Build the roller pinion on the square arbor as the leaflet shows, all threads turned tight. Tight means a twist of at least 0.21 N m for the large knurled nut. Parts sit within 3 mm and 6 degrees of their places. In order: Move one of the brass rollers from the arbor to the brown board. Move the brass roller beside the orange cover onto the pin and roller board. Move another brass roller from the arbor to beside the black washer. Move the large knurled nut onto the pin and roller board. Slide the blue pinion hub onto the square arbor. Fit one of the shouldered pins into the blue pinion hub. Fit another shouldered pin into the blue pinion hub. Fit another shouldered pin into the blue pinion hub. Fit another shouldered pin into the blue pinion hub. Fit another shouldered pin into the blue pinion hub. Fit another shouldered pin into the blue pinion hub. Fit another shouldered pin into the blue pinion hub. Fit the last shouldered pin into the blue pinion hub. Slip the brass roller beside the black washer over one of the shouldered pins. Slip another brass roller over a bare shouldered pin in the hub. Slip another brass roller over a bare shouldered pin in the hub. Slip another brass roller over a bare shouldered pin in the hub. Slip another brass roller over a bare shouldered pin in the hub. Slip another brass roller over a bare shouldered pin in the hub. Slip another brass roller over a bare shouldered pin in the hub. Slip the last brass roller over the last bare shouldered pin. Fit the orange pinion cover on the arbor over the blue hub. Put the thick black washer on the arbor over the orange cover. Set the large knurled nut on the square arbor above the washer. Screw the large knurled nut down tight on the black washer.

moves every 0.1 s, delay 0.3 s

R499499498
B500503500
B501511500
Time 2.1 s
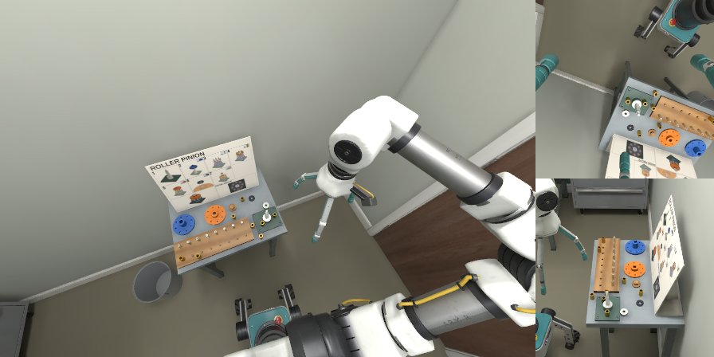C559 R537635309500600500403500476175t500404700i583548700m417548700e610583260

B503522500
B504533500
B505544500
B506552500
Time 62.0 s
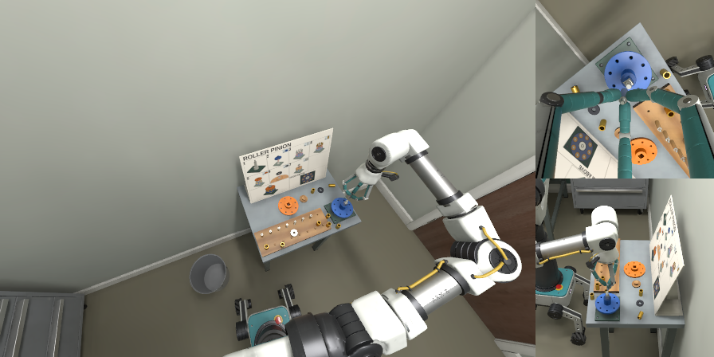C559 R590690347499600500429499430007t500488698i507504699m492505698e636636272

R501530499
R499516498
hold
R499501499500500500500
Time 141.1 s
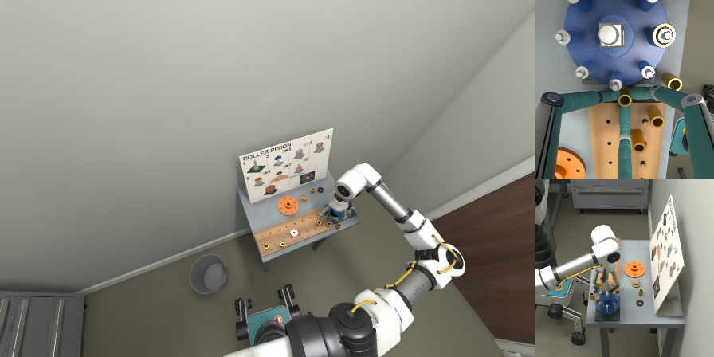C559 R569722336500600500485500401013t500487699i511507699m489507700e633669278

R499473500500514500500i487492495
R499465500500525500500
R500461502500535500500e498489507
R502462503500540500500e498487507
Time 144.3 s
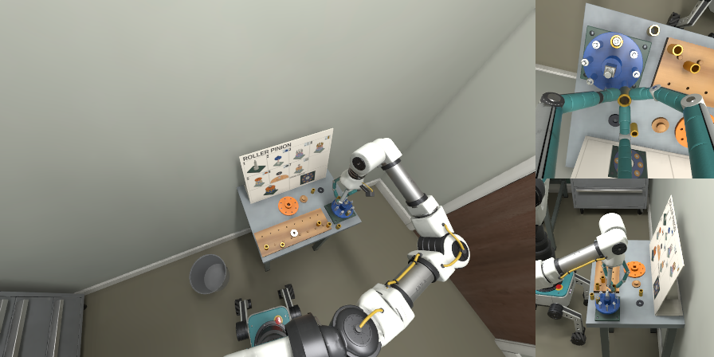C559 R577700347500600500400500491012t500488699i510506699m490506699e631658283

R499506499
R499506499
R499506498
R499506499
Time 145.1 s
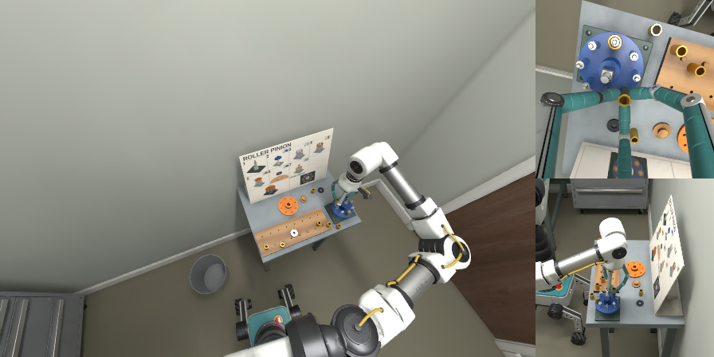C559 R577705347500600500400500491012t500488699i511506699m489506699e632659282

R500506499
R500506499
R499506499
R499505499
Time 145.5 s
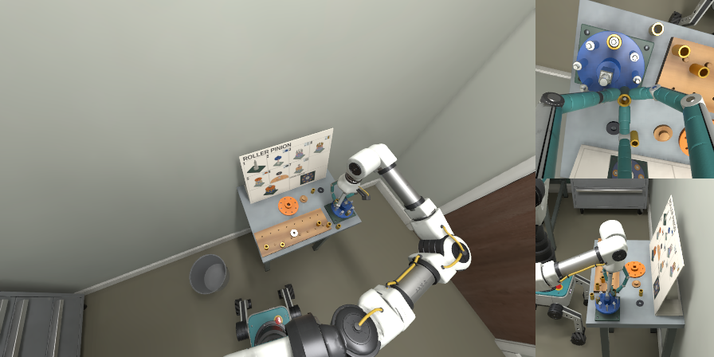C559 R577708347500600500400500491012t500488699i511506699m489506699e632659281

R499503498
hold
hold
R499499499
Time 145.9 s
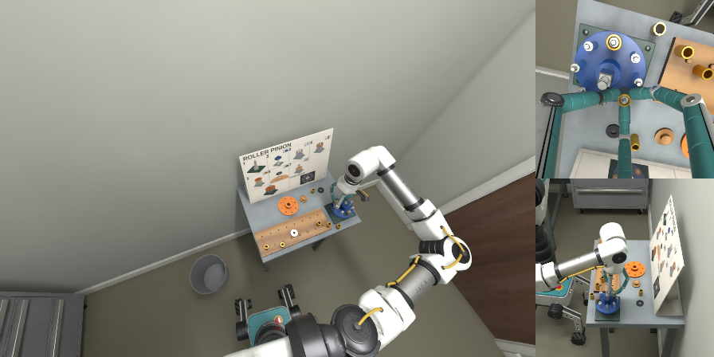C559 R577710347500600500400500491012t500487699i511506699m489506699e632660281

hold
hold
hold
hold
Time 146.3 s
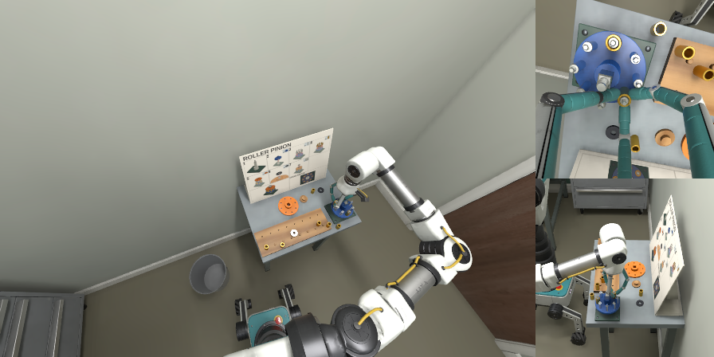C559 R577711347500600500400500491012t500487699i510506699m489506699e632660281

hold
R499498499t500510497i491492496m509492496
R499497499t500504499i497497499m504497499
Rt500499500i501500500m499500500
R499495499t500499500i501501500m499501500
R499488499t500498500i501501500m499501500
R499478498500499500500t500498500i502501500m498501500
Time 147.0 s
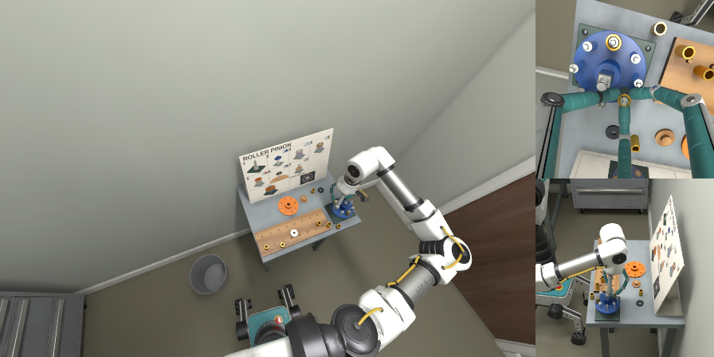C559 R577710347500600500400500491014t500486700i511506700m489506700e632660281

R499463497500497500500t500496500i504502500m496502500
R500453493500494500500
R501461479500491500500
R502480464500489499500t500499500
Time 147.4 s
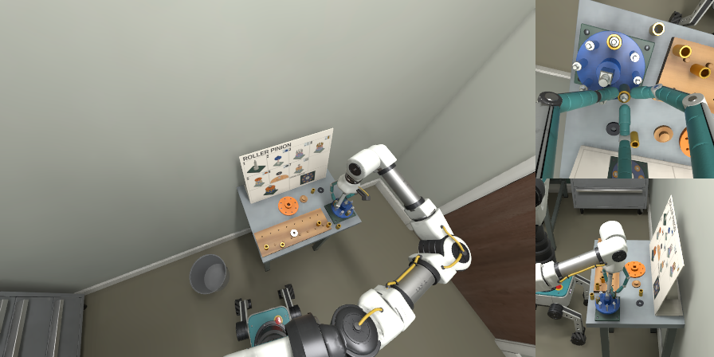C559 R577705347500600500401500490020t500483700i514508700m486508700e632659282

R504507454500488499500
R504528452499488500500
R504541455499489500500
R503544459499490500500
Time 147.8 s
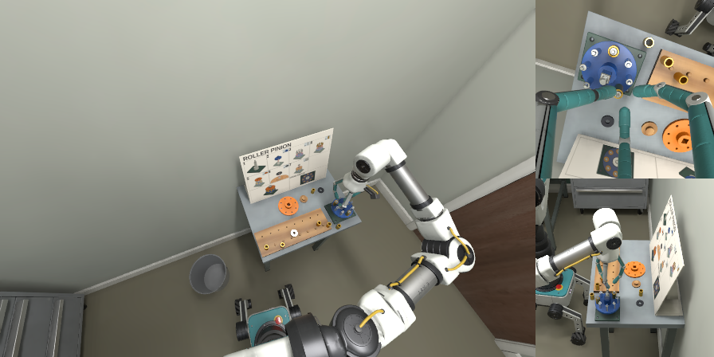C559 R578697339500600501402500479025t500481700i516509700m484509700e634656278

R502538468
R501530478500496501500
R500518488
hold
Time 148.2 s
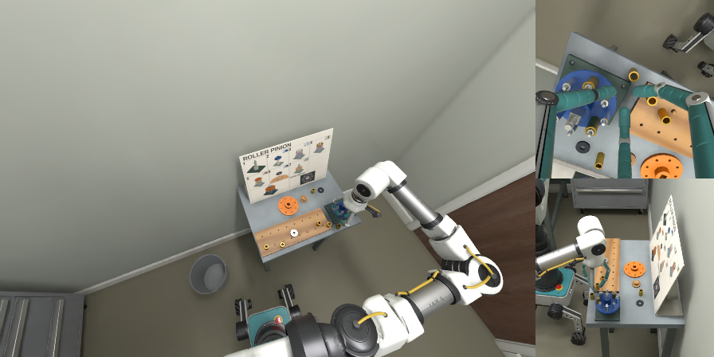C559 R579710326501600501405501468025t500481700i516509700m484509700e641653264

hold
R499500499
hold
hold
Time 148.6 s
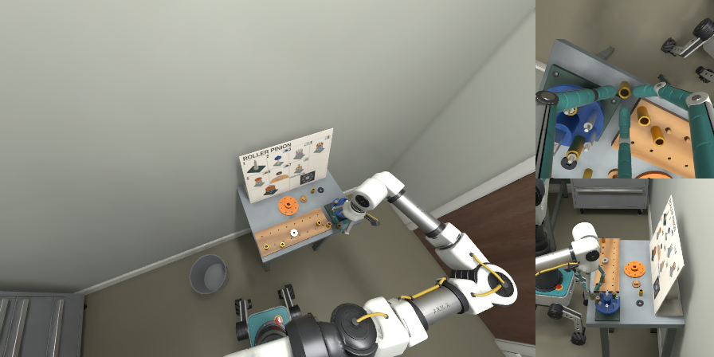C559 R579715323500600500406500467025t500481700i516509700m484509700e642651260

R499505500
R499512500
R499517500
R499517500
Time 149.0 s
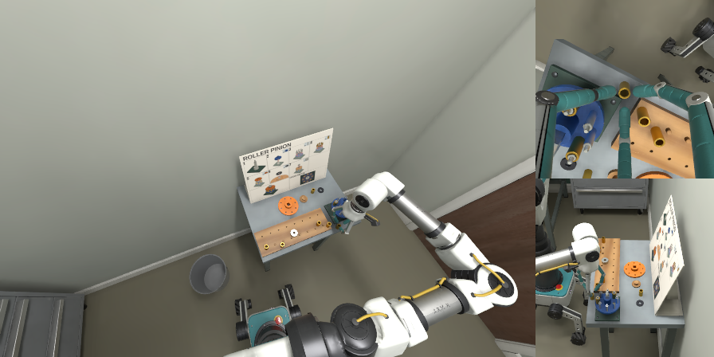C559 R579716323500600500406500467025t500481700i516509700m484509700e642651260

R499512499
hold
hold
hold
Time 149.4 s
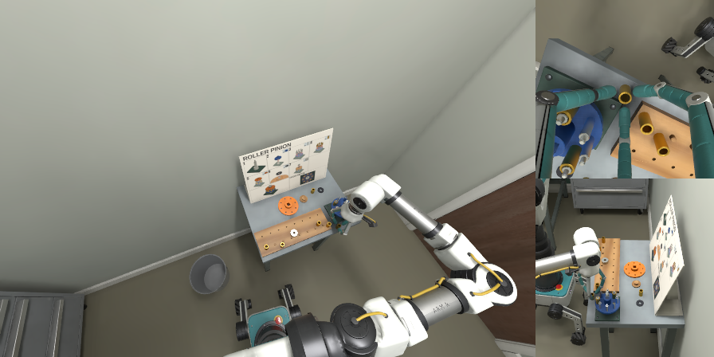C559 R579721324500600500406500467025t500481700i516509700m484509700e642651260

hold
Rt500506500i495497500m505497500
hold
Rt500506500m505497500
Rt500506500i495497500m505497500
Rt500502499i497498499m503498499
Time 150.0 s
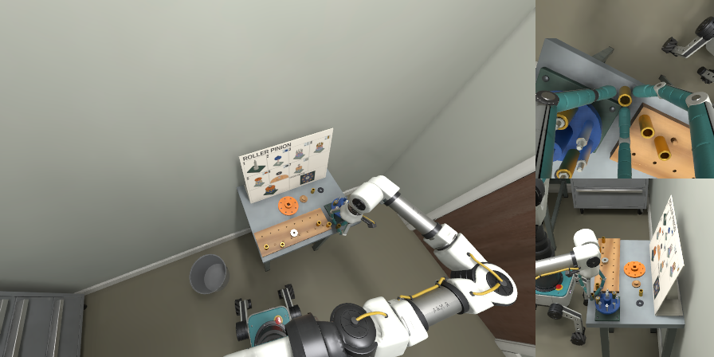C559 R579722324500600500406500467019t500484700i514508700m486508700e642651260

Rt500506497i492495496m508495496
Rt500510496i487493494m514492494
Rt500512496i485492494m515492494
R499494499t500511496
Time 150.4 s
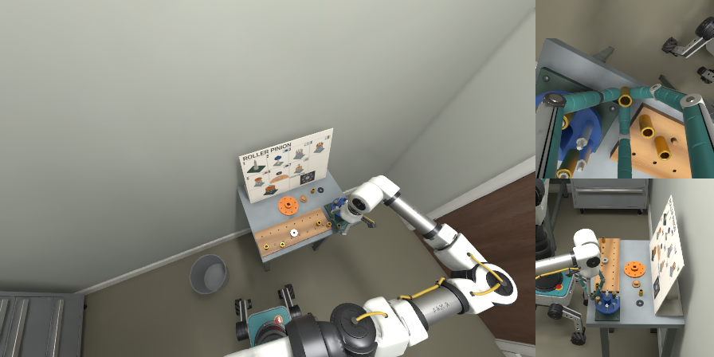C559 R579722324500600500406500467014t500487700i512507700m489506700e642651260

R499485499
R499471500m515491494
R499457501
R500446506
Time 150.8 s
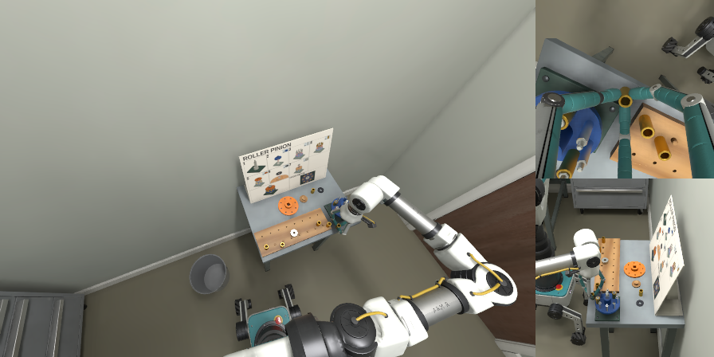C559 R579721324500600500406500467012t500489699i511506699m489507700e642651260

R501441513499499499500
R502442525
R502449536e483509542
R503459547
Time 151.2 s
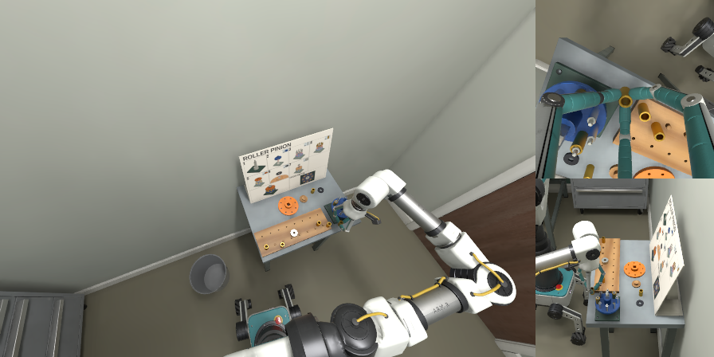C559 R579708325500600501406500467012t500489699i511506699m489507700e641652264

R505469554e477502545
R505487554e479500538
R504508548
R503521534t500509497i485494494
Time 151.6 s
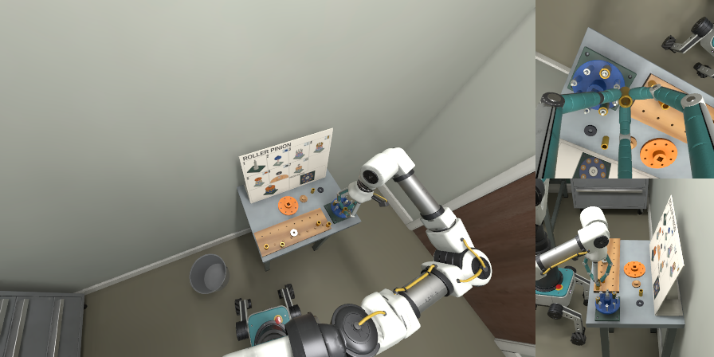C559 R580693338500600500406500466012t500489699i511506699m489507700e634655279

R502527518
R500522507
R500513501
hold
